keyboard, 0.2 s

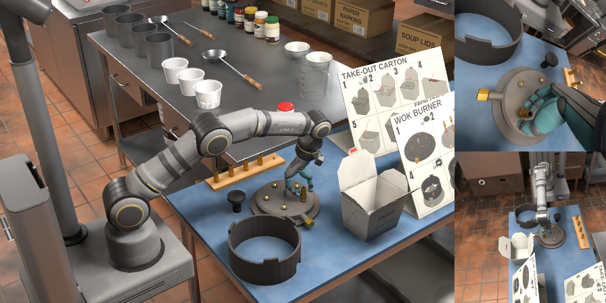R 168 954 1229, 37 93 -7, -91 38 18, 24, tips 12 21 104, 20 58 105, 5 58 106. Base. Camera 1906, -3 55 83, 100 5 0

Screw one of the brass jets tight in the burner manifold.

> q5 x9 thumb 0 2 0 index 0 -2 0 middle 1 -4 0
